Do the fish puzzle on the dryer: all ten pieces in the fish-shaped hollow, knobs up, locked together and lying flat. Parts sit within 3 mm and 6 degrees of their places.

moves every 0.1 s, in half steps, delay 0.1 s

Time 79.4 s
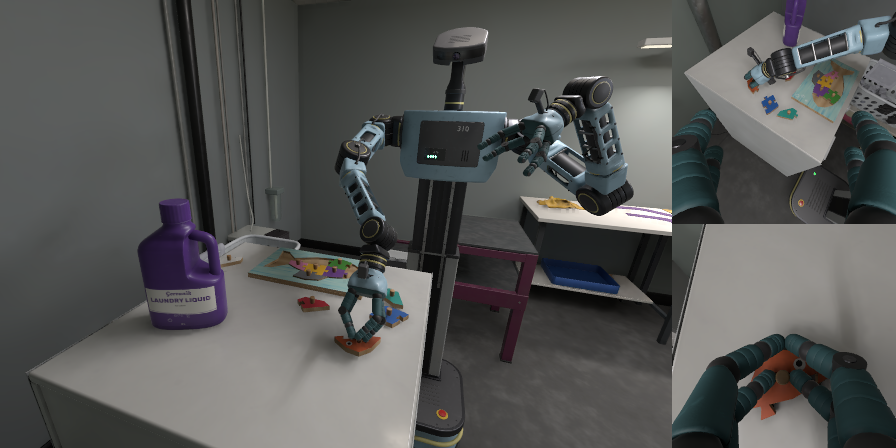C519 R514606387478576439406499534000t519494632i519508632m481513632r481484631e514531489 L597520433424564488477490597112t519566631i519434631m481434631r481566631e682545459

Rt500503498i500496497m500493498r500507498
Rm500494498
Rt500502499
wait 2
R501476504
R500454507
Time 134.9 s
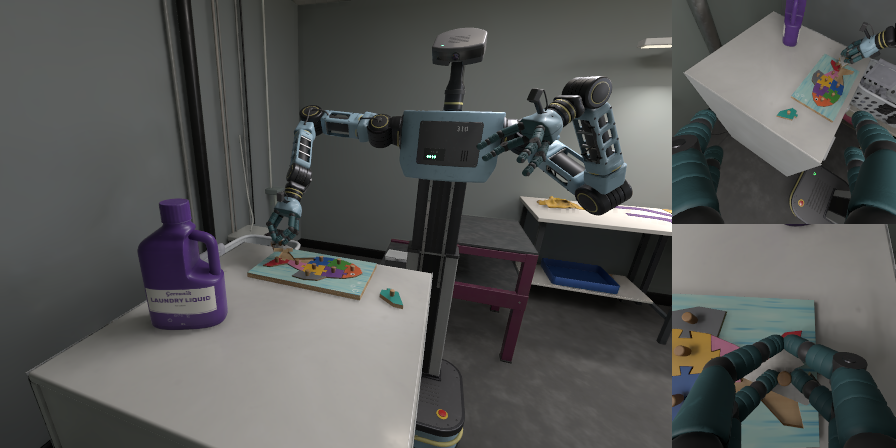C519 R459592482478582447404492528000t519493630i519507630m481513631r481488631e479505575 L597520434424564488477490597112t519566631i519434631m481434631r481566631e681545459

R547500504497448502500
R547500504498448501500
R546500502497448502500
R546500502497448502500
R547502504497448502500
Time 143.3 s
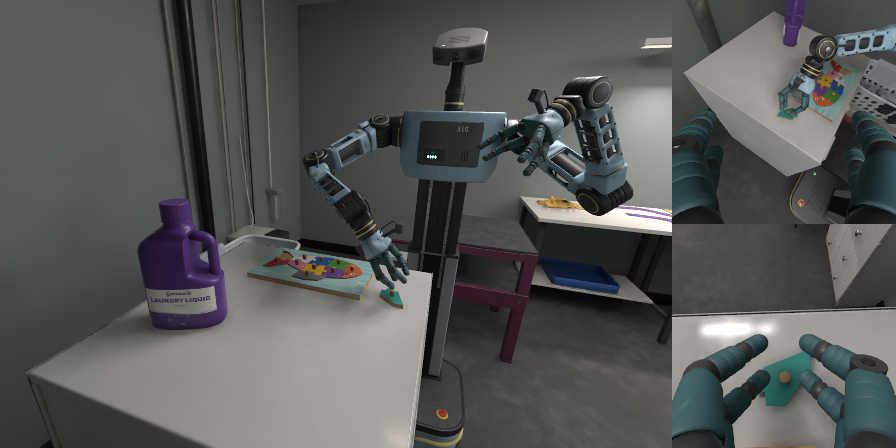C519 R543598434558578478465500406026t519479631i519521631m481521631r481479631e488541518 L597520434424564488477490597112t519566631i519434631m481434631r481566631e682546459

R501514502
R501526502498500501500
R501536502
R501534502t500506500i500495500m500495500r500505500
R501528502
R500520503t500506500i500495500m500495500r500505500
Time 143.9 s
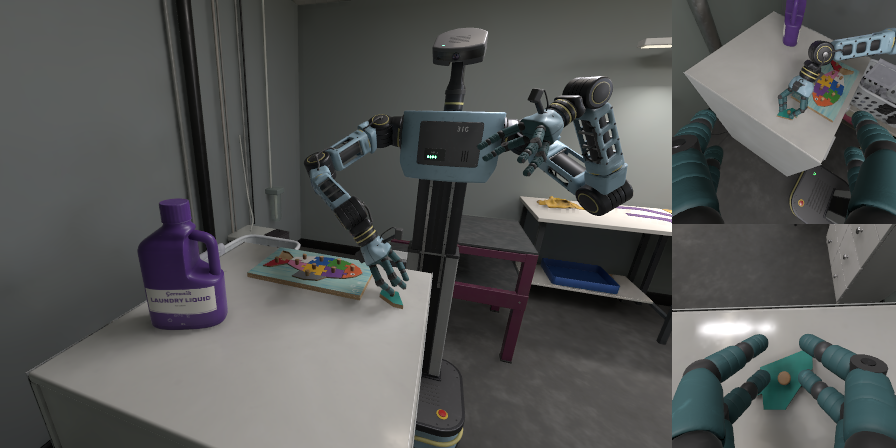C519 R543603434558579478465500406024t519480631i519520631m481521631r481480631e489543517 L597520433424564488477490597112t519566631i519434631m481434631r481566631e682546459

Rt500506500i500495500m500495500r500505500
Rt500506500i500495500m500495500r500505500
Rt500506500i500495500m500495500r500505500
R501500502t500506500i500495500m500495500r500505500
Rt500506500i500495500m500500499r500500499
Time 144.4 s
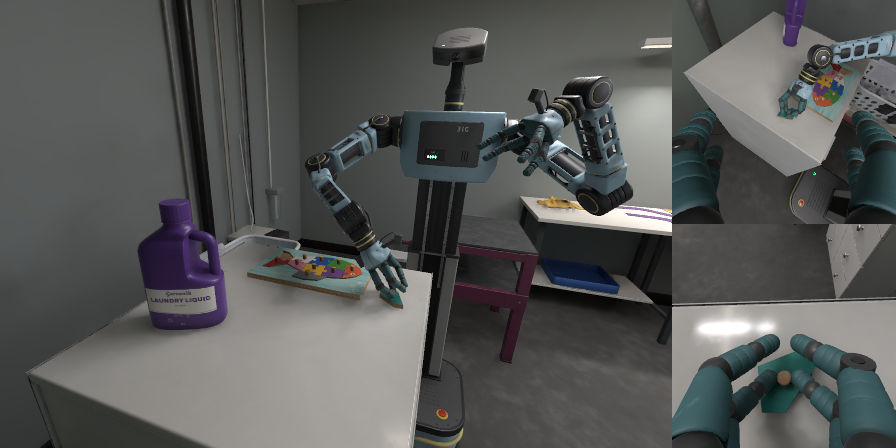C519 R543606434558579478465500406007t519490631i519513631m481514631r481487631e490544517 L597520433424564488477490597112t519566631i519434631m481434631r481566631e682546459

Ri500495500m500500499r500500499
Ri500495500
Rt500502499i500499499m500498499r500502499
Rt500505498i500494497m500493498r500507498
Rt500504497i500496497m500494498r500506498
Rt500504498
hold
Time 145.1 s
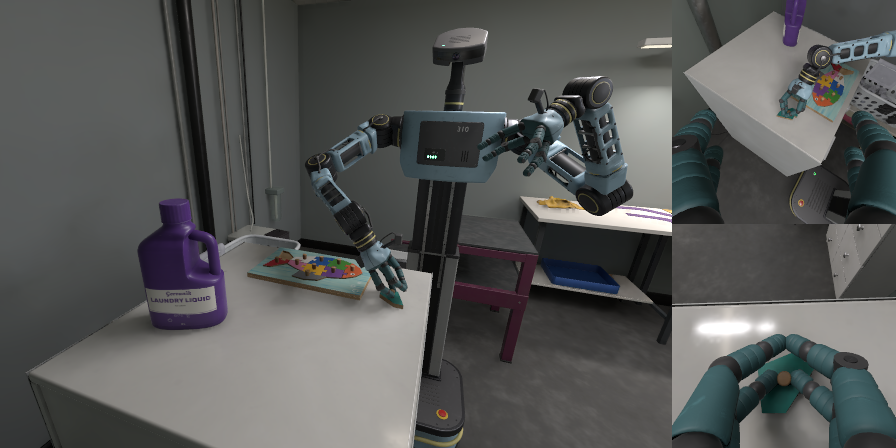C519 R543606434558579478465500406000t519496631i519508631m481513631r481487631e490544517 L597520433424564488477490597112t519566631i519434631m481434631r481566631e682546459

Rt500503499
hold
R500486503
R500466503
R495446506500506500500t500502499
R485434513500518500500
R472440522500532500500
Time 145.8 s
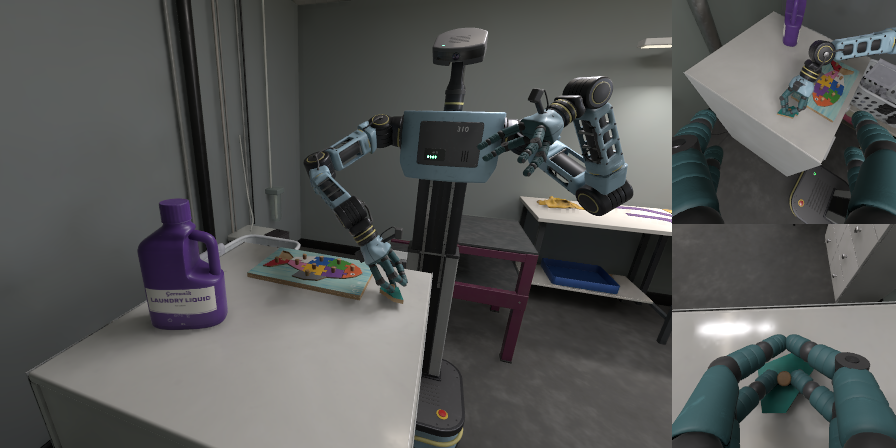C519 R543601434557579477463500407000t519496631i519508630m481513631r481487631e489542518 L597520433424564488477490597112t519566631i519434631m481434631r481566631e682546459

R464454528500542500500
R460472530500548500500i500496499
R459484532500550500500
R457490530499550498500
R457494530499550498500
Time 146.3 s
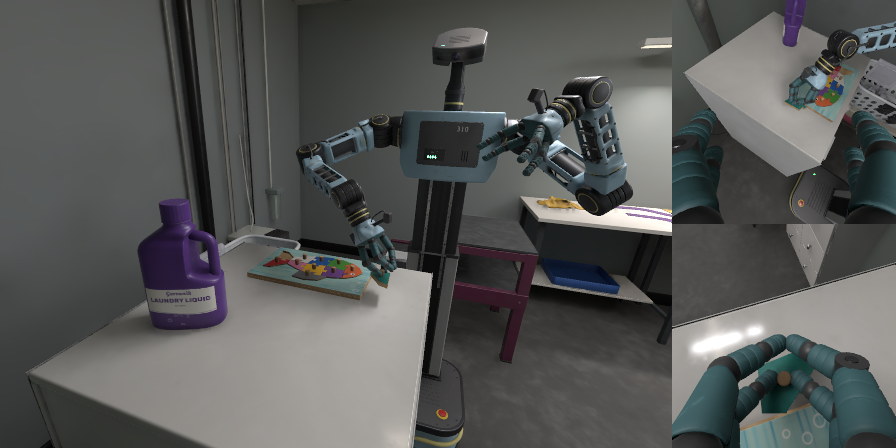C519 R535593439547579461437499422000t519496631i519508631m481513631r481487631e481536529 L597520434424564488477490597112t519566631i519434631m481434631r481566631e682546459

R457494530500550497500
R459496532502550499500
R459496532500550500500
R459496532500550500500
R457498533500550500500
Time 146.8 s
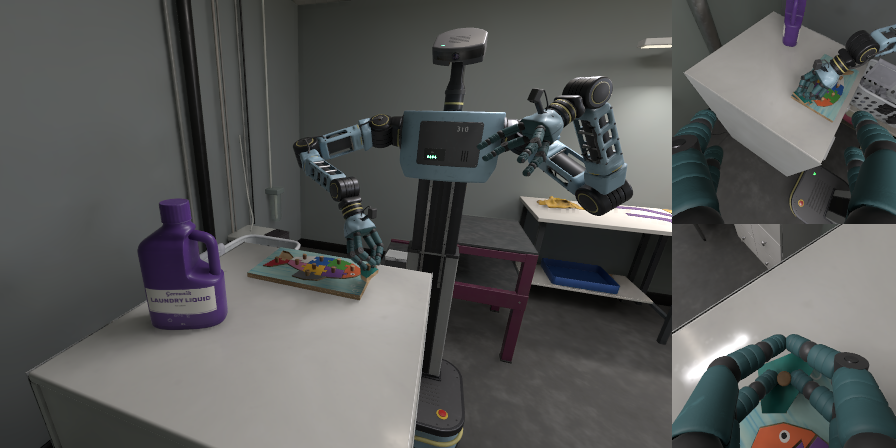C519 R526593444532579447414500448000t519495631i519508631m481513631r481487631e477532540 L597520434424564488477490597112t519566631i519434631m481434631r481566631e682546459

R457496530500550500500
R456498531500550500500
R457498533500552500500
R457498533500552500500t500502499i500497499
R459498532500552500500
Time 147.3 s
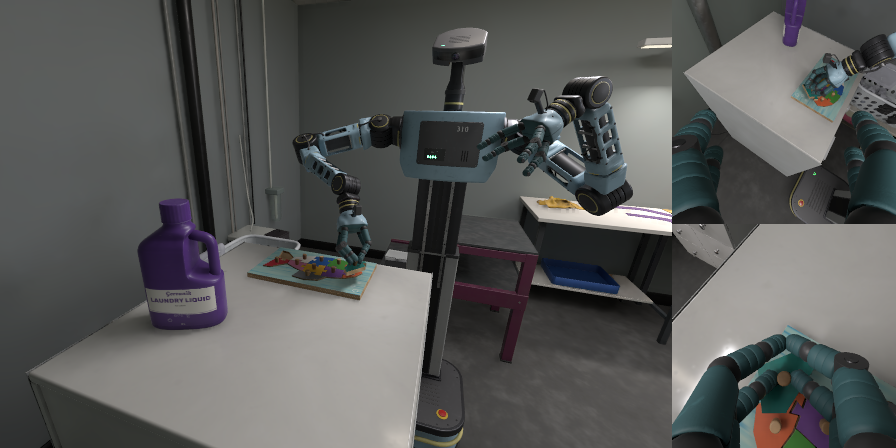C519 R516592450512579439402500481000t519495631i519508631m481513631r481487631e476530548 L597520434424564488477490597112t519566631i519434631m481434631r481566631e682546459

R457498533500550500500
R457498533500550500500
R457498533500550500500
R457498533500552500500
R457498533500552500500
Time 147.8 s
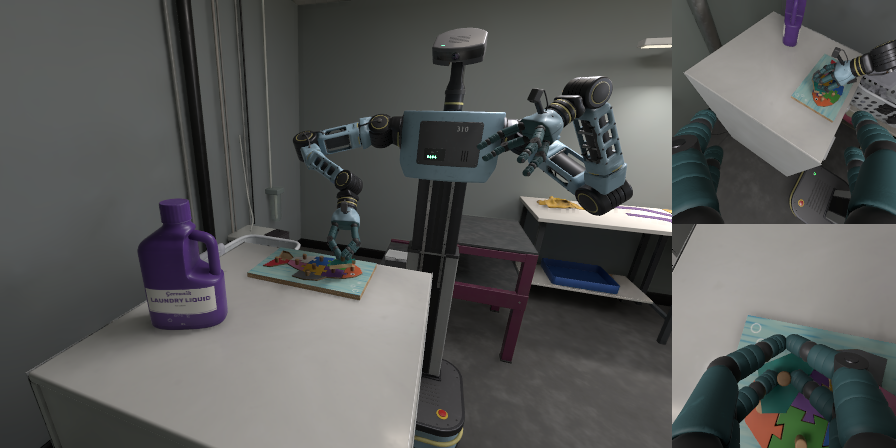C519 R507592456490579439401500516000t519495631i519509631m481513631r481487631e475528553 L597520434424564488477490597112t519566631i519434631m481434631r481566631e681546459

R457498533500552500500
R465500527500542500500
R478500518501528502500
hold
hold
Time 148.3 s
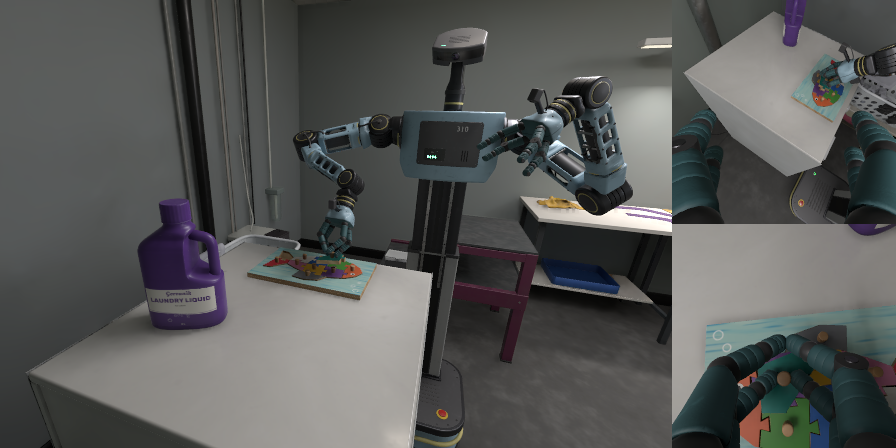C519 R499592461473579445410500544000t519495631i519509631m481513631r481487631e475528555 L597520434424564488477490597112t519566631i519434631m481434631r481566631e681546459

hold
hold
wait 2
R486498512500514500500
R473498521500530500500
R463498531500544500500e499496496
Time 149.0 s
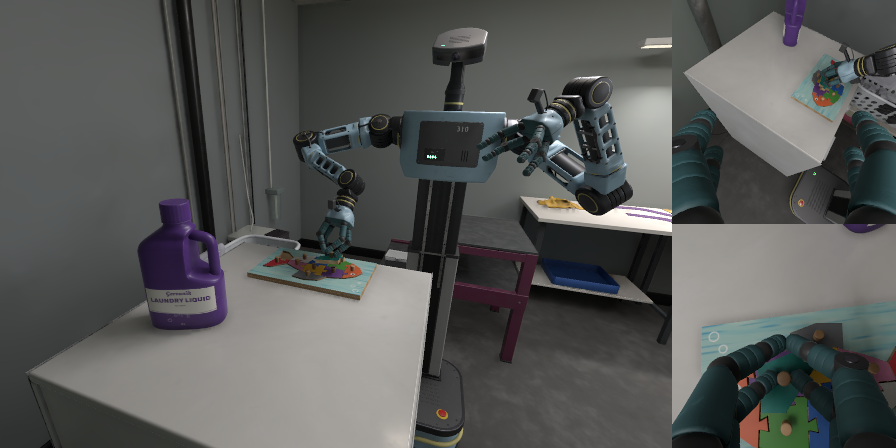C519 R498592462471579446412500548000t519495631i519509631m481513631r481487631e475528554 L597520434424564488477490597112t519566631i519434631m481434631r481566631e681546459

R460498533500550500500
R458498534498550501500
R458500534498550501500
R456500535500552500500
R458500534500552500500
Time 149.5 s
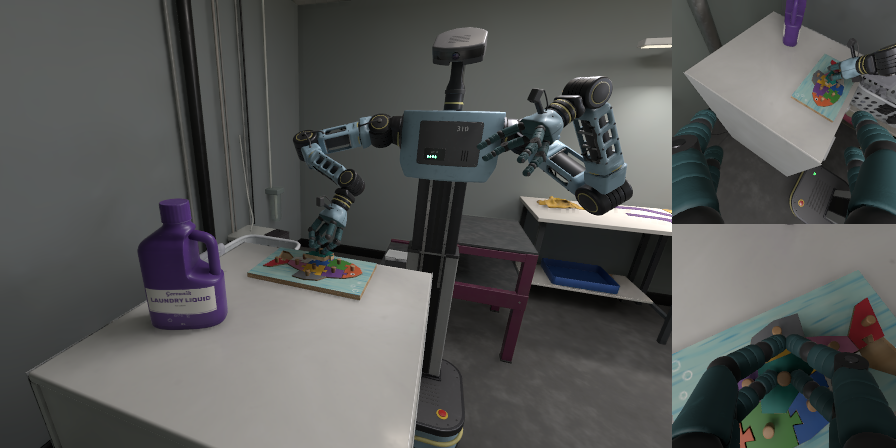C519 R490592468456579457430500571000t519495631i519509631m481513631r481487631e475527554 L597520434424564488477490597112t519566631i519434631m481434631r481566631e682545459

R458498534501552502500
R458498534501550502500
R458498534501550502500
R458500534500550500500
R459500536500552500500
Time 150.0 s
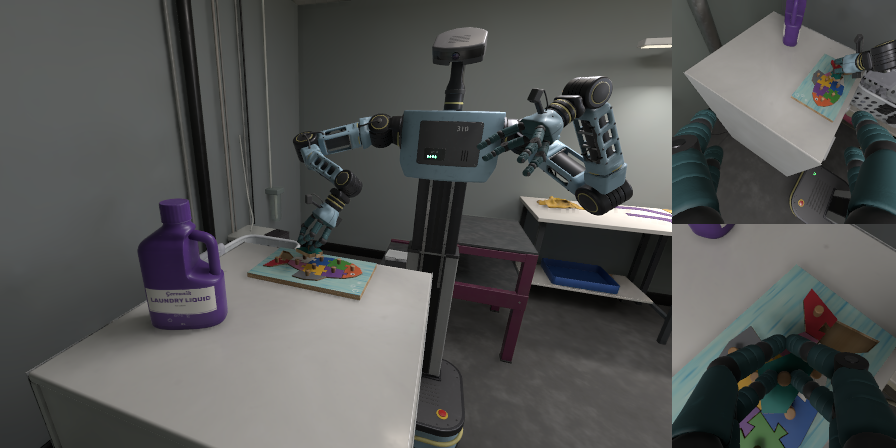C519 R480592475443579477463500593000t519495631i519509631m481513631r481487631e476528553 L597520433424564488477490597112t519566631i519434631m481434631r481566631e682545459

R458500534500552500500
R461500535501552502500
R460500533501550502500
R458500534501550502500
R459500536500550500500
